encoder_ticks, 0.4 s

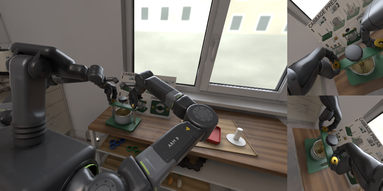R joints 121 33 -84 94 92 -67 17, 582 -46 154, 0 -1 -100, 69 73 -1, 22, tips 16 29 124, 23 65 125, 6 66 125, -10 41 57, -21 41 52. L joints 128 34 -91 103 74 -85 74, 586 111 153, 0 -1 -100, -100 -8 0, 22, tips 14 -28 125, 24 -65 126, 6 -64 125, -10 -42 57, -22 -41 51. Torso joints 111. Base. Camera -25 -341 539, 84 33 -43, 38 -93 3
3422,2423,1089,3116,3098,1284,2243,22,16,29,124,23,65,125,6,66,125,-10,41,57,-21,41,52,3499,2438,1009,3217,2887,1077,2886,22,14,-28,125,24,-65,126,6,-64,125,-10,-42,57,-22,-41,51,111,0,0,2048

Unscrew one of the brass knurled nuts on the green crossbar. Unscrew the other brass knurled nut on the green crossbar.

3335,2372,1202,2941,3300,1174,1721,6,15,48,118,23,56,123,6,55,121,-11,42,56,-21,41,51,3536,2311,951,3121,2919,879,3237,8,17,-34,123,23,-61,124,6,-62,124,-11,-42,58,-21,-41,52,111,0,0,2048
